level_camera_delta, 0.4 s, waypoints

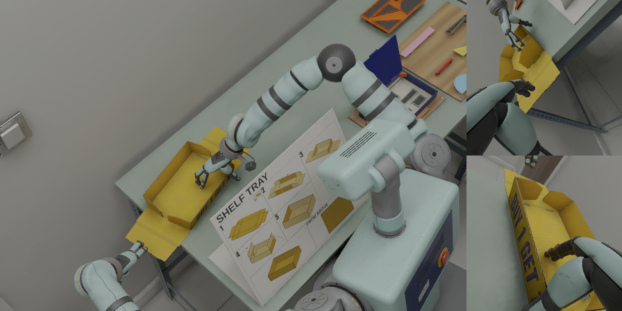R -124 1472 900, 10 99 -8, -99 9 -12, 81, tips 12 -11 103, 18 90 104, 2 96 104. L -348 1464 634, -13 99 5, -46 -1 -89, 81, tips 13 31 89, 18 -110 90, 4 -111 91. Base. Camera 2340, -5 83 56, 100 6 0

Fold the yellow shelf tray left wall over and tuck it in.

R501509501500500496500t501500500i500501499m501497501 L502574506501502499500t500500500i499500500m500500500 B500500500
